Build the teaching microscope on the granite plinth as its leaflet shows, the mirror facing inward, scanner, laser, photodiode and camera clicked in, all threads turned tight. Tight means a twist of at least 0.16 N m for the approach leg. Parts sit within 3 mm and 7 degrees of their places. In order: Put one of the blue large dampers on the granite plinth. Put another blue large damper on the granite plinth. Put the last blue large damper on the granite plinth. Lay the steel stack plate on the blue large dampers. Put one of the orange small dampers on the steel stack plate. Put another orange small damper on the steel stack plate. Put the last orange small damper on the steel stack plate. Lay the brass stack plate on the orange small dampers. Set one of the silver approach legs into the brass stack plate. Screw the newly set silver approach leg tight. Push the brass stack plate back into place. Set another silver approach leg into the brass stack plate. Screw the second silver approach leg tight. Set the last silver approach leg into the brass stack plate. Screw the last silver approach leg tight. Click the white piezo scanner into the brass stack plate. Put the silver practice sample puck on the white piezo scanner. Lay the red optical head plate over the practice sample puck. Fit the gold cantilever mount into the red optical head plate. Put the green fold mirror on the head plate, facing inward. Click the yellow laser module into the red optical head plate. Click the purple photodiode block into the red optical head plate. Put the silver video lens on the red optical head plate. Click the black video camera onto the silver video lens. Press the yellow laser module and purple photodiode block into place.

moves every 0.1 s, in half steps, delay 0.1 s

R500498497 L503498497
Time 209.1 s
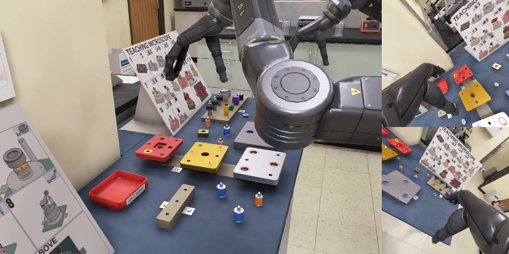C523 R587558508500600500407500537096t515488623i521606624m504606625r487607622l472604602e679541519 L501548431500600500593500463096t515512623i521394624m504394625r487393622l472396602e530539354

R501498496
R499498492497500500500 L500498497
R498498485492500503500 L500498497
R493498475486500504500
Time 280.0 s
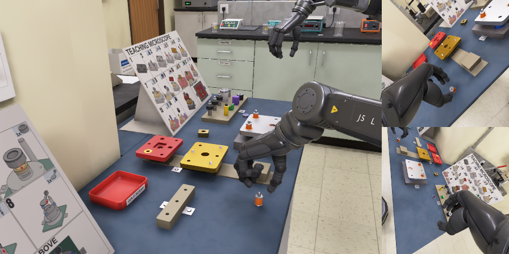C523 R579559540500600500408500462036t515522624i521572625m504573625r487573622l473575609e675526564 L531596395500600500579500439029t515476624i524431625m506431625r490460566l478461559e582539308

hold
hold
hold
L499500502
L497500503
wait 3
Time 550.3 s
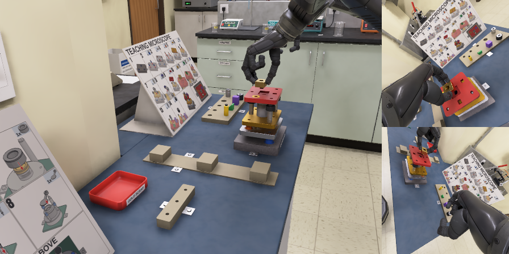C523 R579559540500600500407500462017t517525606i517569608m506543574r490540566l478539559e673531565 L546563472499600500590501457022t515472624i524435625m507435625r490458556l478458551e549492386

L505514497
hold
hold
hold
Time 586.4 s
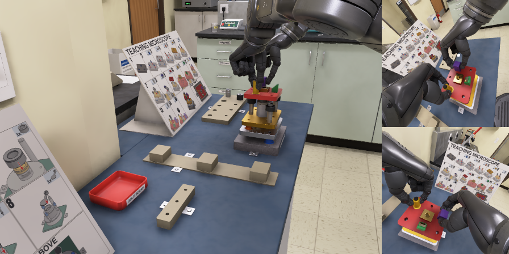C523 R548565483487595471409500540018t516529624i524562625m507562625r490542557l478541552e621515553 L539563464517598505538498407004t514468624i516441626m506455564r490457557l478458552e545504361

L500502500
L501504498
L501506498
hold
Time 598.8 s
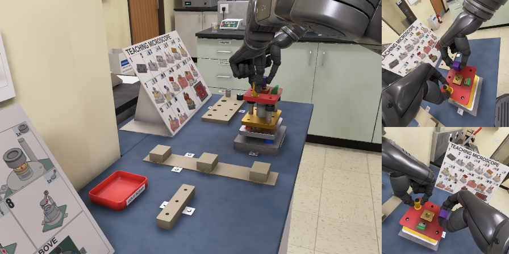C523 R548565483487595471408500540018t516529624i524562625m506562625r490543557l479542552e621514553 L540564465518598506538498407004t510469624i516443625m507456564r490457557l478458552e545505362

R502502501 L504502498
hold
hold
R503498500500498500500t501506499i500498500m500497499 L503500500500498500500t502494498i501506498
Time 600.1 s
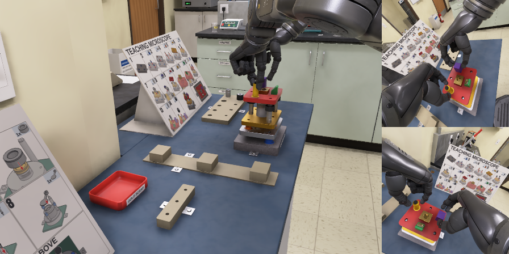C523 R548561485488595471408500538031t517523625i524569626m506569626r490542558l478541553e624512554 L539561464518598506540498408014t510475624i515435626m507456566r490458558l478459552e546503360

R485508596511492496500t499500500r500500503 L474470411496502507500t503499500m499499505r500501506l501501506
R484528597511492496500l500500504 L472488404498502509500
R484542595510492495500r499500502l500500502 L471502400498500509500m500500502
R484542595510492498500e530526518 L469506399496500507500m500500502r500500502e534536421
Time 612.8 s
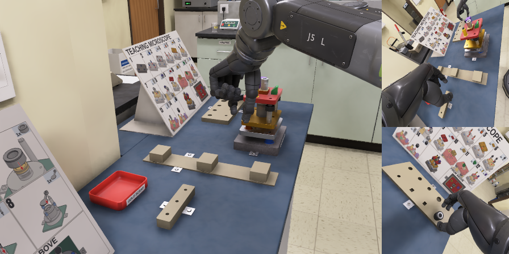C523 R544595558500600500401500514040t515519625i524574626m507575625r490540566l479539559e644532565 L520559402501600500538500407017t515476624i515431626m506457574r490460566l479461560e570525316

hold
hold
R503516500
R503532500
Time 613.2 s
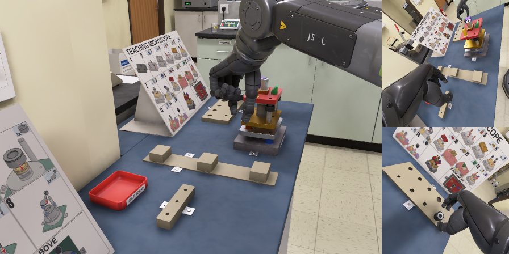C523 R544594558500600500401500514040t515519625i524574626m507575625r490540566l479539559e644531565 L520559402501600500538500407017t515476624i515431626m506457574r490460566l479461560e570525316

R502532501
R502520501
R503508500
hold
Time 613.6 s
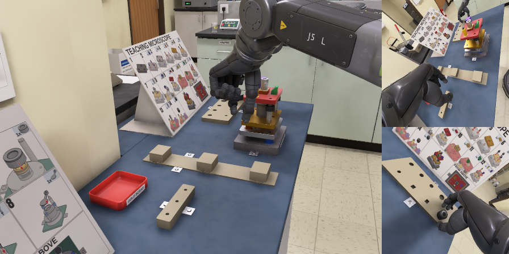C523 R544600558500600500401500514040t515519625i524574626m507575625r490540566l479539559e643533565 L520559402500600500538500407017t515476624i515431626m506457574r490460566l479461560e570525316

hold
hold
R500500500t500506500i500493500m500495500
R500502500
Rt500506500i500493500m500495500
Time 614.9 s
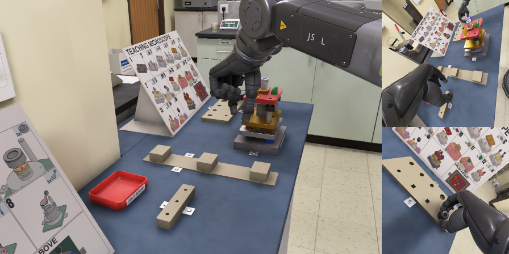C523 R543601558500600500401500514021t515527625i524562626m507563626r490540566l479539559e643534565 L520559402501600500538500407017t515476624i515431626m506457574r490460566l479461560e570525316

R503436476m500498499
R502428452t502509498m500497498r500500497e504470498
R504430432i498493498m500496498r500500497l500500498e495466496
R503436418500500500500i498492498l500501498e490468494
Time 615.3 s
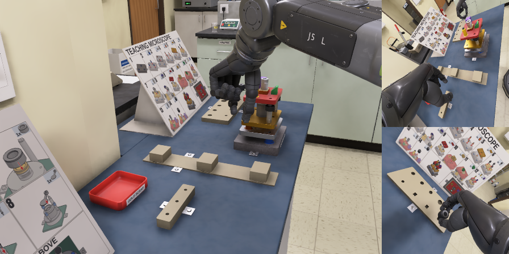C523 R544589553500600500401500514019t514529625i525562627m506564625r491540563l479539557e644529565 L520559402501600500538500407017t515476624i515431626m506457574r490460566l479461560e570525316

R505442412t501510498r500500497l501501498e484468491
R505448409t501511497i499492497m500496499r500500497l501501498
R505452406l500501498
R504454405r499501498l500500498
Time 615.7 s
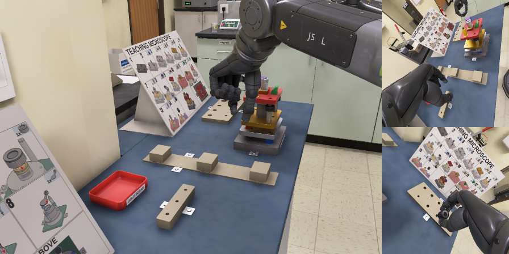C523 R545576534500600500401500514019t514529625i524562627m506563625r491540560l479540554e641523563 L520559402500600500538500407017t515476624i515431626m506457574r490460566l479461560e570525316

R504454408l500501498
R504452408e460458476
R505454406t502511497r500501499l500501499
R505454406
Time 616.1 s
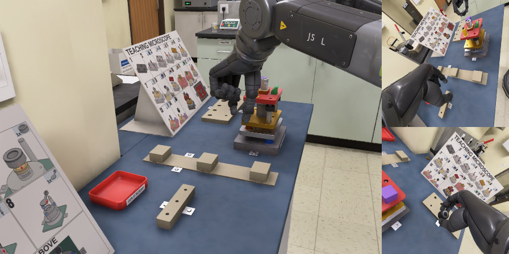C523 R545567514500600500401500514019t514529625i525561626m506563625r490541558l479541552e633516559 L520559402501600500538500407017t515476624i515431626m506457574r490460566l479461560e570525316

R507454407
R505452409r500501499l500500499
R505454409e456452453
R505458409
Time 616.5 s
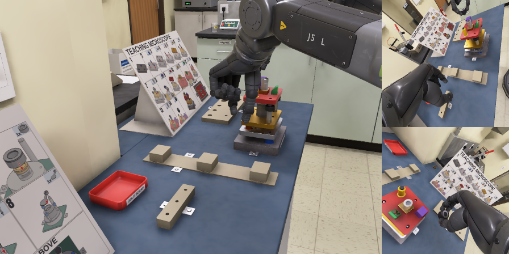C523 R546557494500600500401500514019t514529625i525561626m506563625r490541557l478542551e623507551 L520559402500600500538500407017t515476624i515431626m506457574r490460566l479461560e570525316

R504466413
R504482429
R504500450
R504512474
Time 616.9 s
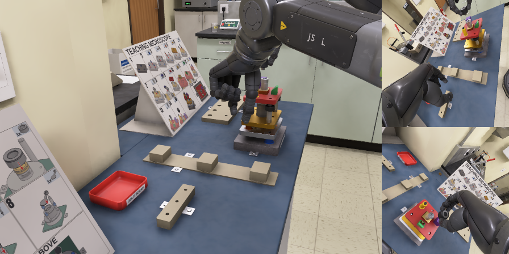C523 R547551476500600501401500514019t514529625i525561626m506563625r490542556l478542551e614499540 L520559401501600500538500407017t515476624i515431626m506457574r490460566l479461560e570525316

R504516490
R504510498t503511497i498492498r500501499
hold
hold
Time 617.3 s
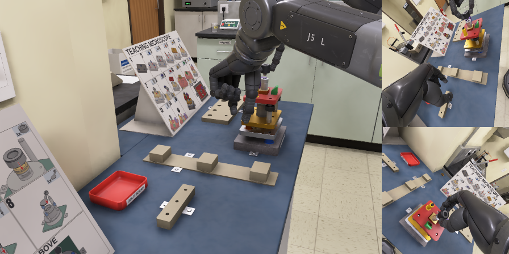C523 R547553472500600500401500514019t514529625i525561626m506563625r490542556l478542551e611499538 L520559402501600500538500407017t515476624i515431626m506457574r490460566l479461560e570525316

R502498501
hold
hold
R503500503
hold
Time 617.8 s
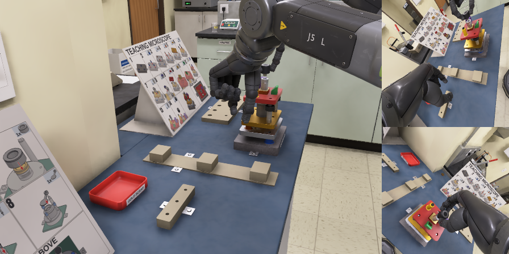C523 R547553472500600500401500514019t515529624i524562626m506563625r490543556l478542551e611499538 L520559402501600500538500407017t515476624i515431626m506457574r490460566l479461560e570525316

hold
R503498503
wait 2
R503502503
R503504503
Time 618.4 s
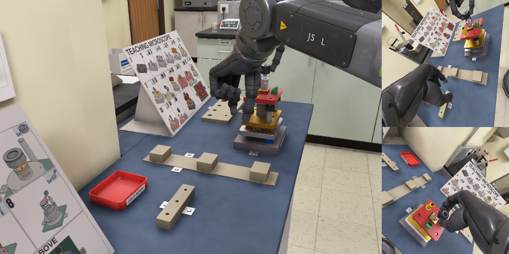C523 R547554472500600500401500514019t515529624i524562626m506563625r490543556l478542551e611500538 L520559402501600500538500407017t515476624i515431626m506457574r490460566l479461560e570525316

R503506503
R502506501
R502506501
R503506500
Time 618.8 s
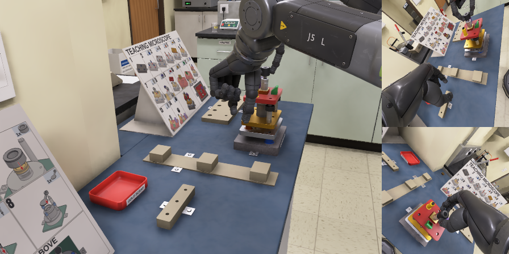C523 R547555472500600500401500514019t515529624i524562626m506563625r490543556l478542551e611500539 L520559402501600500538500407017t515476624i515431626m506457574r490460566l479461560e570525316

R503506500
R502506501t501511497e500496497
R503504503
hold
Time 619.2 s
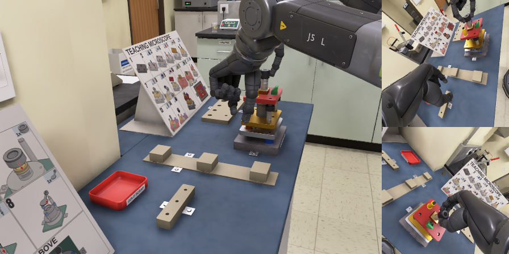C523 R547557472500600500401500514019t515529624i524562626m506563625r490543556l478542551e611501539 L520559402501600500538500407017t515476624i515431626m506457574r490460566l479461560e570525316

hold
hold
R502500501t502519495i497487496m500492497r500500501l501500501
R502502501t503530489i496482493m500487494
Rt504535486i496479492m499485493
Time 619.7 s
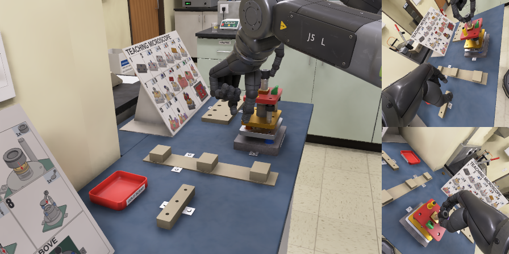C523 R547557472500600500401500514018t515529624i524561626m506563625r490543556l478542551e611500539 L520559402501600500538500407017t515476624i515431626m506457574r490460566l479461560e570525316

Rt504535485
Rm499485493
Rr499500499l500500499
R503504503
R503510503
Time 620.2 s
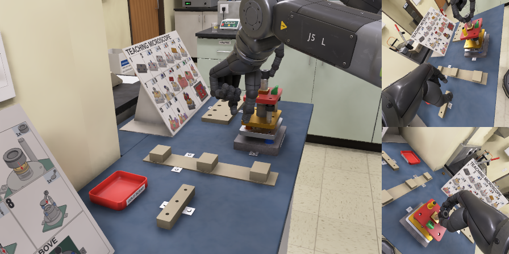C523 R547557472500600500401500514017t514530624i524561626m506563625r490543557l479542551e611501538 L520559402500600500538500407017t515476624i515431626m506457574r490460566l479461560e570525316

R503514503
R502518504
R502522504
R502524504
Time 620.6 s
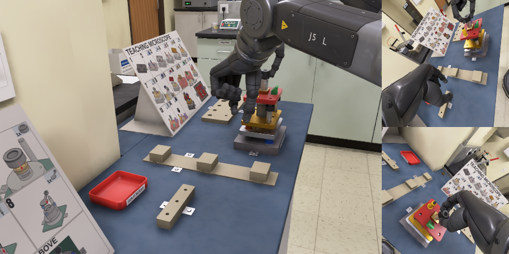C523 R547558472499600500401499514017t514530624i524561626m506563625r490543556l478542551e611501539 L520559401500600500538500407017t515476624i515431626m506457574r490460566l479461560e570525316

hold
hold
R502516504
R502510504
R502506504
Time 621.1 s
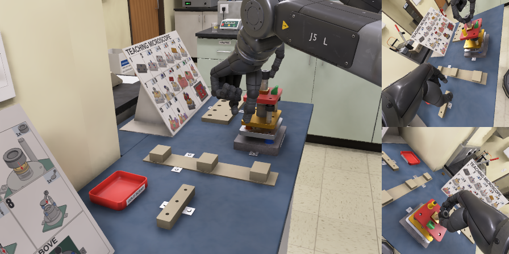C523 R547558472499600500401499514017t514530624i524561626m506563625r490543556l478542551e610501539 L521559401500600500538500407017t515476624i515431626m506457574r490460566l479461560e570525316

R502502504
hold
hold
Rt504532487i496482493m499487494r500501500
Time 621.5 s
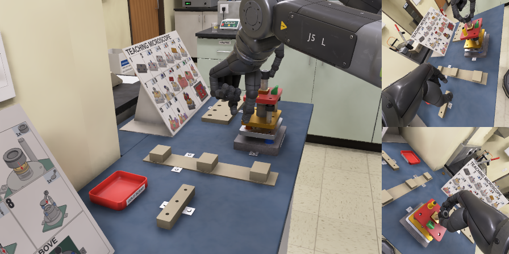C523 R547558472500600500401500514017t514530624i524561626m506563625r490543556l478542551e610501539 L520559402500600500538500407017t515476624i515431626m506457574r490460566l479461560e570525316

Rt503525491i497485495m499490496
Rt503521494i498488496m500492497
Rt502518495i498489496m500493497
R503500503t502515496i498490497m500494498
R503496503t502514496i498491497m500495498
R502494501t502513496i498492497m500496498
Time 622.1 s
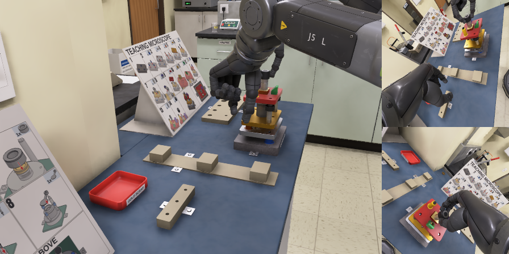C523 R547558472500600500401500514018t514529625i525561626m506563625r490543556l478542551e611501539 L520559402500600500538500407017t515476624i515431626m506457574r490460566l479461560e570525316

R502492501t501512497
hold
Rt501511497i499493498m500496499
Rm500497499
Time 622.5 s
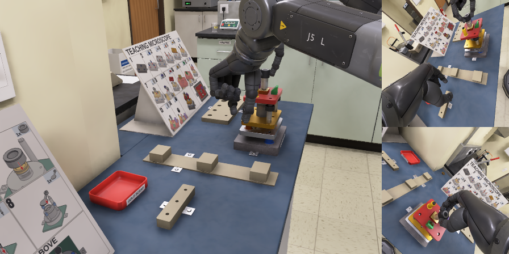C523 R547557472500600500401500514019t514529625i524561626m506563625r490543556l478542551e611501539 L520559402501600500538500407017t515476624i515431626m506457574r490460566l479461560e570525316

Rl500500501
hold
R502500501t502510498
R502504501r500499501
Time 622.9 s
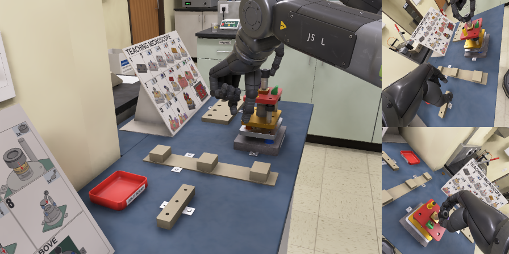C523 R547557472500600500401500514019t514529625i525561626m506564625r490543556l478542551e611501539 L520559402500600500538500407017t515476624i515431626m506457574r490460566l479461560e570525316

R503506503
hold
hold
R502500501500498500500t501509498i498494499m500497499
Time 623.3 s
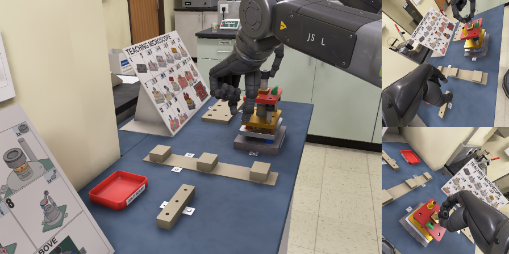C523 R547558472500600500401500514019t514529625i525561626m506563625r490542557l478542552e610501539 L520559402500600500538500407017t515476624i515431626m506457574r490460566l479461560e570525316

R502500501500496500500t500504499i499498499m500499499
Rt500499500i500501500m500501500
hold
Rt500498500i500502500m500502500
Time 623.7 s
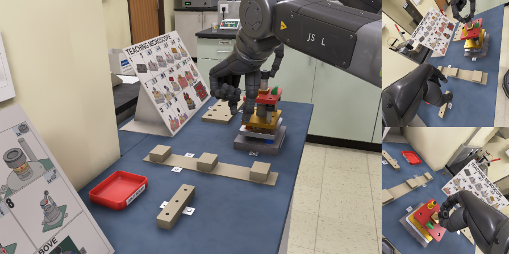C523 R547558472500600500401500512021t514528625i525563626m506564625r490542557l478542552e611501539 L520559402501600500538500407017t515476624i515431626m506457574r490460566l479461560e570525316

R503496503t500498500i500502500m500503500
R505480504500498500500t500495500i500505500m500505500
R509460511t500491499i500511499m500510500r500500502l501498503
R521446531500496500500t501493499i499510499m500507500r500497504l500499503
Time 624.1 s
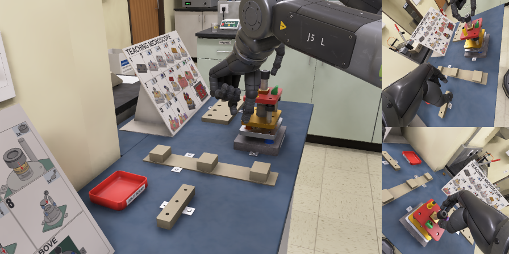C523 R547555473500600500401500511028t514524625i525566626m506568625r490542557l478541552e611501539 L520559402501600500538500407017t515476624i515431626m506457574r490460566l479461560e570525316

R535444552500492500500r500498506l501498506e562488538
R546450569499490502500t501499500i499502500r500500504
R549460577500490500500r500500504l501499504
R551466582500490500500
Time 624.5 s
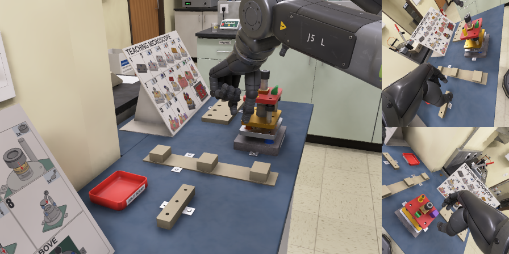C523 R555545484499600500400499506041t515519624i524575625m506574625r490541563l479539557e623500547 L520559402501600500538500407017t515476624i515431626m506457574r490460566l479461560e570525316

R549470577500490500500t500501500r500500502l500500502
R543474567500490500500r500500502e573522535
R535478554501492498500
R525484541501494498500
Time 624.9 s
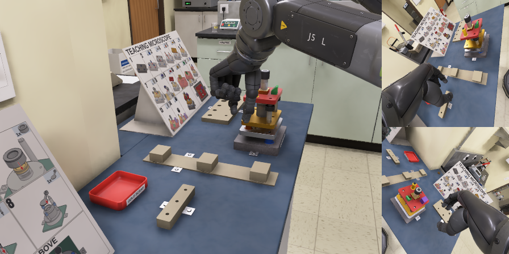C523 R564539500499600500400499498040t515519624i524575625m506574625r490540566l478539560e640505557 L520559402500600500538500407017t515476624i515431626m506457574r490460566l479461560e570525316

R518488529
R509494514
hold
hold
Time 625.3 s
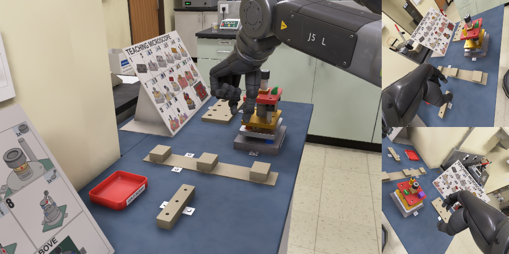C523 R567537505500600500400500497040t515519624i524575625m506574625r490540566l478539560e646508560 L520559402500600500538500407017t515476624i515431626m506457574r490460566l479461560e570525316

hold
hold
R491510492494506500500t500501500i500499500 L505496518
R480522480490512499500t500506500i500497500m500497500r500500498l501500498 L512494537501500498500
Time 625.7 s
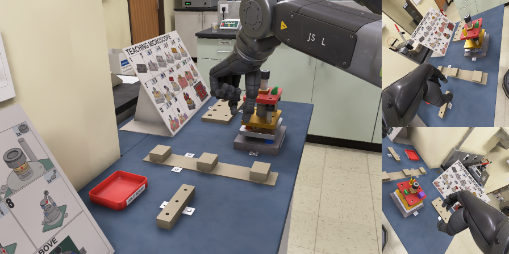C523 R567537504500600500400500497040t515519624i524575625m506574625r490540566l478539560e646507560 L520559402500600500538500408017t515476624i515431626m506457574r490460566l479461560e570525316

R468538467484522500500t500501500i500499500m500499500r500500499l501500500 L518494558501500496500
R459548456479530503500t500505500i500497500m500497500r500500499l500500499 L522492575502500494500
R451558447475536505500t500499500i500499500m500500501r500500501l500500501 L527490587502500494500
R451558447475536505500m500500501e439500479 L530490593504500493500e461456554
